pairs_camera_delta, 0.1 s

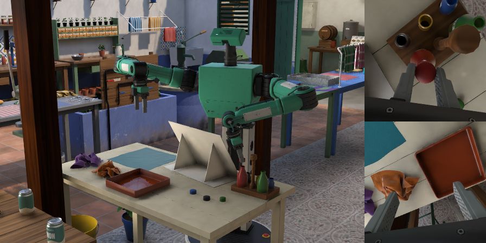R -214 -65 2429, 1 97 24, 52 20 -83, 79. L 290 181 2294, 31 92 24, 4 24 -97, 28. Base. Camera 887, -1 -97 -24

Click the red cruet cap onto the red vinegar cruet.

R: position x=-1 y=+0 z=-1 rotation rx=+0.1 ry=+0.0 rz=+0.0 | L: position x=+2 y=+16 z=+5 rotation rx=+0.1 ry=+0.0 rz=-0.1 grip=-28 | base forward=+0 left=+0 turn_left=+0.0
